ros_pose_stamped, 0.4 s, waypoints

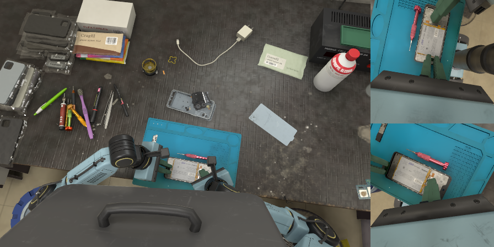R 298 -66 780, 43 27 -86, 55 -83 1, 0. L 293 52 802, -2 -53 -85, -100 5 -1, 8. Camera 159 -26 1675, 32 4 -95, 13 -99 0
right_pose: {position: {x: 0.2976, y: -0.0658, z: 0.7801}, orientation: {x: -0.924, y: -0.279, z: -0.252, w: 0.072}}
right_gripper: {position: 0.0000}
left_pose: {position: {x: 0.2934, y: 0.0523, z: 0.8022}, orientation: {x: 0.663, y: -0.697, z: 0.193, w: 0.195}}
left_gripper: {position: 0.0080}

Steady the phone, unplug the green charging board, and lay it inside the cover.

right_pose: {position: {x: 0.2969, y: -0.0668, z: 0.7821}, orientation: {x: -0.926, y: -0.279, z: -0.246, w: 0.071}}
right_gripper: {position: 0.0003}
left_pose: {position: {x: 0.3056, y: 0.0519, z: 0.8061}, orientation: {x: 0.663, y: -0.697, z: 0.192, w: 0.195}}
left_gripper: {position: 0.0072}
